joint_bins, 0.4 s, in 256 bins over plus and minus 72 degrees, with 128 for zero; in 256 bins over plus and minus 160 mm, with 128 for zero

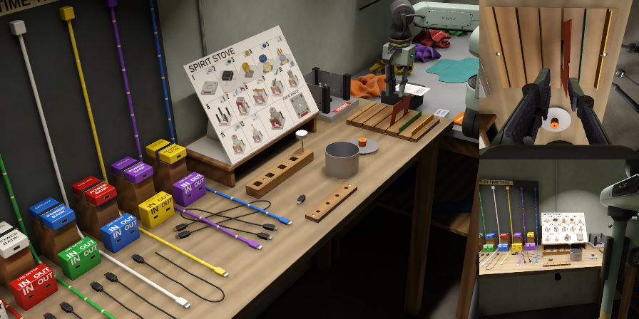R joints 81 111 -69 119 -62 96 -57, 592 -98 991, 0 0 -100, -98 -18 0, 24. Torso joints 618. Base. Camera -417 1284 1703, 70 -52 -49, -63 -78 -8

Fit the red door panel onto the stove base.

129 128 128 129 128 128 128 51 128 128 128 128
